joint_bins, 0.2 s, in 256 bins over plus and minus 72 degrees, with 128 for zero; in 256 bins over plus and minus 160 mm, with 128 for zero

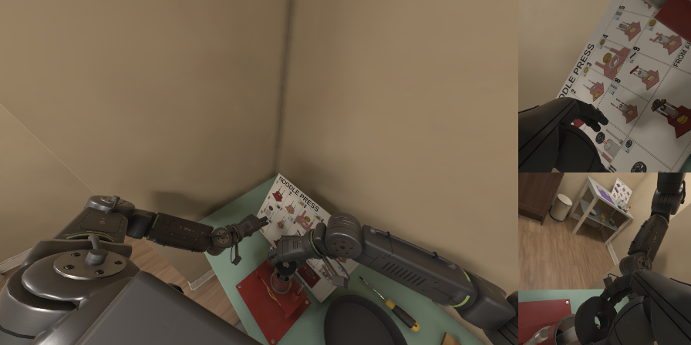R joints 59 32 -83 121 76 -60 -24, 309 34 281, -1 1 -100, -30 95 1, 51, tips 13 8 104, 20 71 105, 5 71 105, -9 35 47, -18 35 42. L joints 34 59 -90 110 -47 -37 91, 441 181 146, 50 -2 -87, -71 57 -42, 69, tips 13 2 105, 20 -80 106, 5 -80 105, -8 -34 55, -18 -33 50. Torso joints 927. Base. Camera 128 35 800, 65 29 -70, 41 -91 0

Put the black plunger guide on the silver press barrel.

127 128 127 128 126 128 128 116 128 128 128 128 128 128 128 128 128 128 128 128 128 128 128 128 128 128 128 128 128 128 220 128 128 128 128 128 128 128 128 128 128 128 128 128 128 128 128 128 128 128
